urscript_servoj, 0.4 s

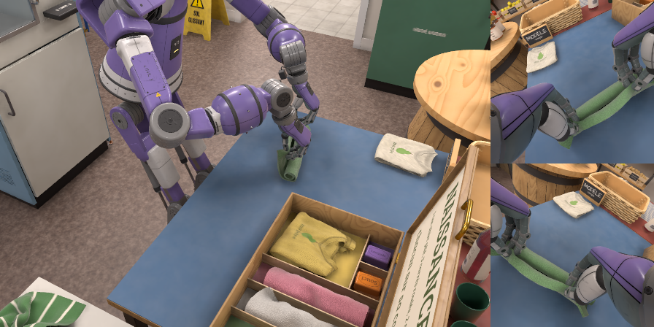R joints 62 31 -61 99 45 -77 45, 454 -51 867, -33 6 -94, 92 26 -31, 1, tips 17 41 123, 21 57 125, 4 57 125, -12 51 122. L joints 51 36 -55 111 34 -84 67, 424 87 863, -28 -19 -94, -95 -11 30, 0, tips 15 -43 123, 22 -57 125, 4 -55 125, -12 -52 120. Torso joints 490. Base. Camera 787 -1004 1699, -33 67 -66, 89 45 0
servoj([1.0758, 0.5409, -1.0690, 1.7332, 0.7817, -1.3383, 0.7841]) # right
rq_move(252) # right
set_thumb([0.017, 0.041, 0.123]) # right
set_index([0.021, 0.057, 0.125]) # right
set_middle([0.004, 0.057, 0.125]) # right
set_ring([-0.012, 0.051, 0.122]) # right
servoj([0.8938, 0.6245, -0.9521, 1.9354, 0.5872, -1.4705, 1.1729]) # left
rq_move(255) # left
set_thumb([0.015, -0.043, 0.123]) # left
set_index([0.022, -0.057, 0.125]) # left
set_middle([0.004, -0.055, 0.125]) # left
set_ring([-0.012, -0.052, 0.120]) # left
set_torso([0.490])
set_base([0.000, 0.000, 0.0000])

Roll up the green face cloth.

servoj([1.0927, 0.5247, -1.0678, 1.7019, 0.8066, -1.3550, 0.7648]) # right
rq_move(255) # right
set_thumb([0.018, 0.058, 0.116]) # right
set_index([0.020, 0.045, 0.120]) # right
set_middle([0.005, 0.050, 0.122]) # right
servoj([0.9026, 0.6180, -0.9449, 1.9166, 0.6081, -1.4788, 1.1665]) # left
set_thumb([0.018, -0.058, 0.116]) # left
set_index([0.020, -0.044, 0.120]) # left
set_middle([0.004, -0.050, 0.122]) # left
set_ring([-0.012, -0.051, 0.120]) # left
